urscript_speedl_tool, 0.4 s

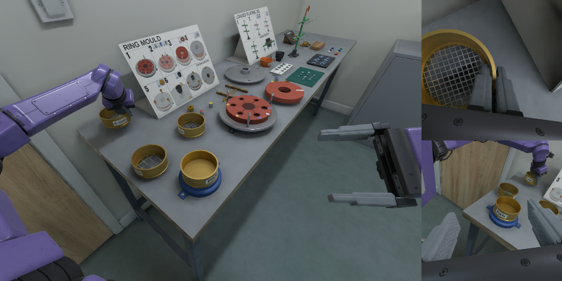R 199 235 193, -95 26 18, 6 -41 91, 94. L -327 418 609, -12 86 49, 97 0 23, 9. Base. Head 20 43. Camera 468, 0 68 73, 100 0 0

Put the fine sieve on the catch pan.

speedl(in_tool([0.000, 0.000, 0.000, 0.00, 0.00, 0.00]), a=5) # right
rq_move(0) # right
speedl(in_tool([0.015, 0.065, -0.198, -0.18, 0.00, 0.30]), a=5) # left
rq_move(255) # left
set_base([0.000, 0.000, 0.000])
set_head([0.00, 0.00])
